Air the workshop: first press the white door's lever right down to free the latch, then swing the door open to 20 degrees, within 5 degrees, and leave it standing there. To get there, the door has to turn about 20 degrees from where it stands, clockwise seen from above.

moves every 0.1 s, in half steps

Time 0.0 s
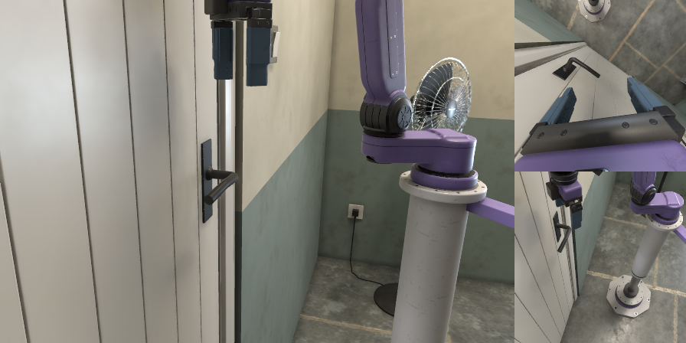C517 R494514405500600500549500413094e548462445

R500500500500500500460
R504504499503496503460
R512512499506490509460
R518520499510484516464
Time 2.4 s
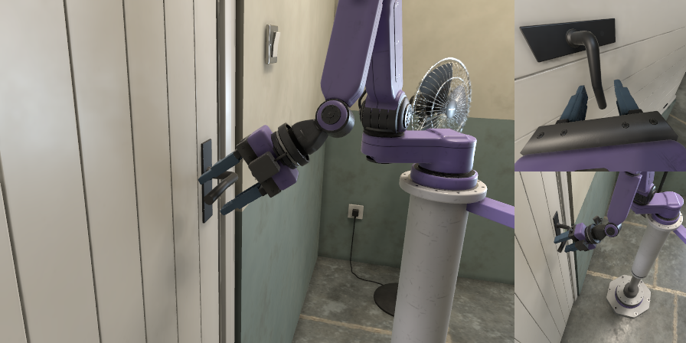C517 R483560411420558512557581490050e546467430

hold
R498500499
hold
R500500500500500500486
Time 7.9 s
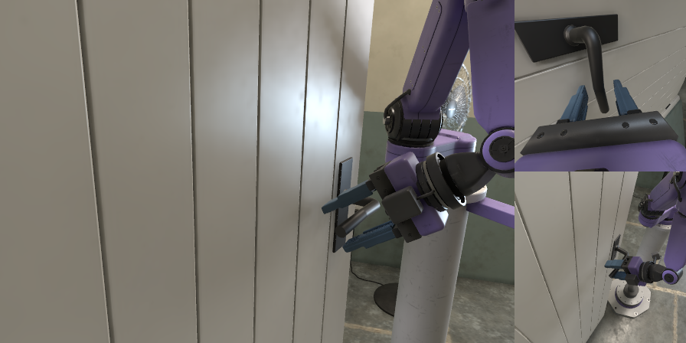C517 R529561385428558539550582471050e570471399

R503498497
R514488492
R529476484
R545466475
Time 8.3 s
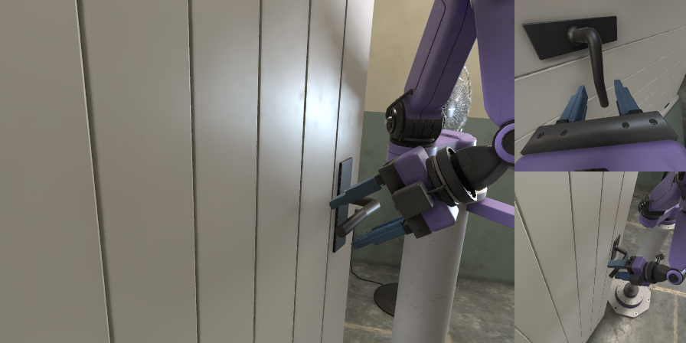C517 R532558383428558539550581471050e572470400

R552460471
R549460472
R540468479
R527478486
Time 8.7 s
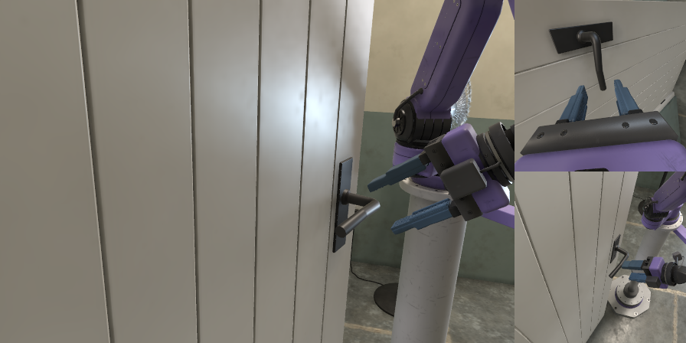C517 R542551378428558539550581471050e578468401

R516486491
R507494496
hold
hold
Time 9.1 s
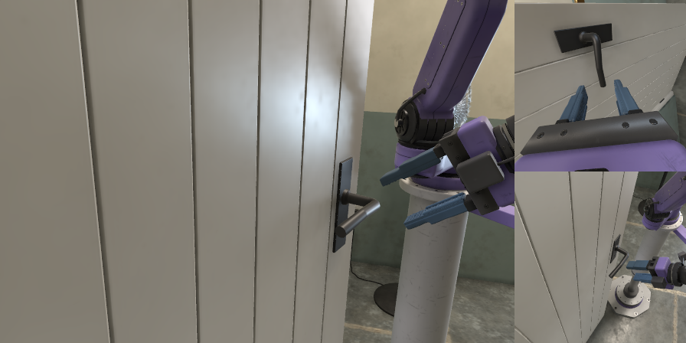C517 R545548376428558539550581471050e579468402

hold
R500500500
hold
hold
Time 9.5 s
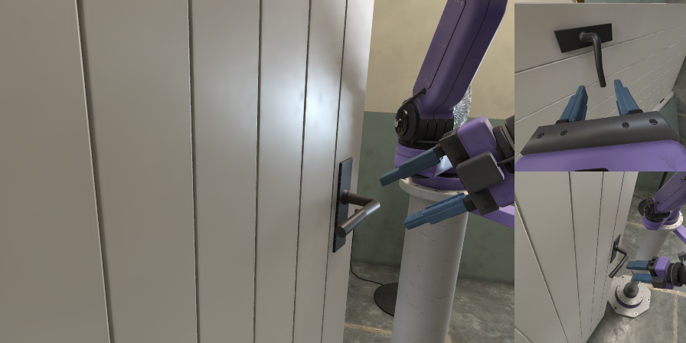C517 R545548376428558539550582471050e579468402

hold
hold
hold
hold
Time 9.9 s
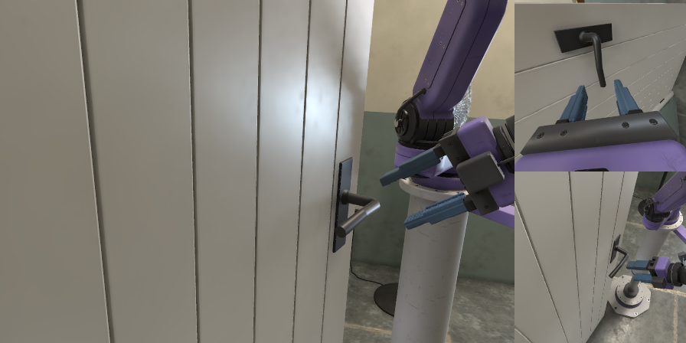C517 R545548376428558539550582471050e579468402

done
